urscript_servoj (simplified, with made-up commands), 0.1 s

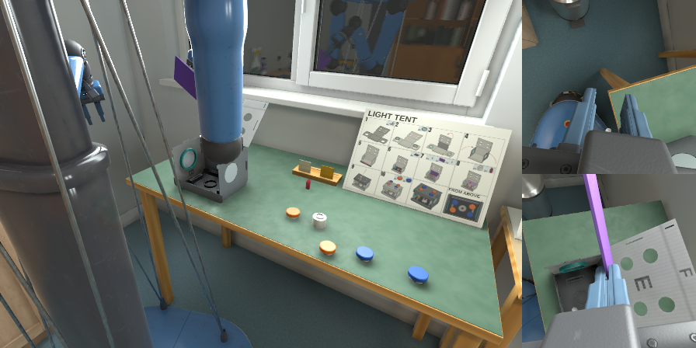R joints -22 6 144 11 -110 -39, 440 -29 370, 51 40 -76, 83 -45 32, 2. L joints 23 -6 134 0 -110 22, 392 347 230, 28 12 -95, 69 -71 12, 30. Torso joints 707. Base. Camera -435 -394 528, 87 17 -47, 20 -98 2
right: servoj([-0.3767, 0.0989, 2.5147, 0.1973, -1.9197, -0.6756])
right: rq_move(250)
left: servoj([0.3979, -0.1130, 2.3441, -0.0012, -1.9181, 0.3915])
left: rq_move(174)
set_torso([0.707])
set_base([0.000, 0.000, 0.0000])

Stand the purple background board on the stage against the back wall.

right: servoj([-0.4807, 0.0246, 2.5093, 0.1689, -1.9269, -0.5953])
right: rq_move(254)
left: servoj([0.3974, -0.1135, 2.3449, -0.0011, -1.9180, 0.3919])
set_base([0.000, 0.000, -0.0001])
